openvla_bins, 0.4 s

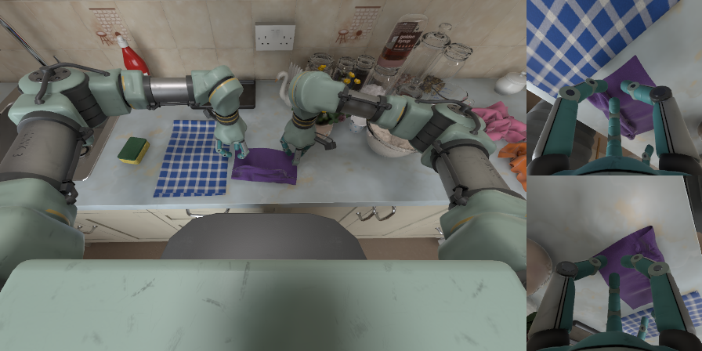R 103 -65 628, 0 49 87, -92 35 -20, 24, tips 0 -20 147, 17 10 147, -17 10 146. L -93 -79 642, 0 49 87, 16 -86 49, 23, tips 0 20 147, 17 -10 146, -17 -10 146. Base. Head 0 60. Camera 1483, 0 -49 -87

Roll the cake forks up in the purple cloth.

127 120 134 128 152 171 43 128 128 128 128 128 128 128 128 128 131 120 135 128 132 135 43 128 128 128 128 128 128 128 128 128 128 128 128 128 128
